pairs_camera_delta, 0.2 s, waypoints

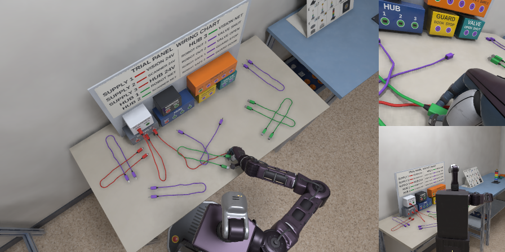R 197 152 1333, -42 33 84, 4 -92 38, 4, tips 13 27 104, 13 50 106, 6 37 54, -8 35 48, -18 35 44. Base. Camera 1322, -1 -38 -92

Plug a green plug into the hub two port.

position x=+1 y=-10 z=+0 rotation rx=-0.1 ry=-4.1 rz=-9.7 grip=-3 thumb thumb_x=+1 thumb_y=+7 thumb_z=-2 index index_x=+1 index_y=-7 index_z=-2 middle middle_x=+0 middle_y=+0 middle_z=+1 ring ring_x=+0 ring_y=+1 ring_z=+0 little little_x=+1 little_y=-1 little_z=+0 | base forward=+0 left=+0 turn_left=+0.0
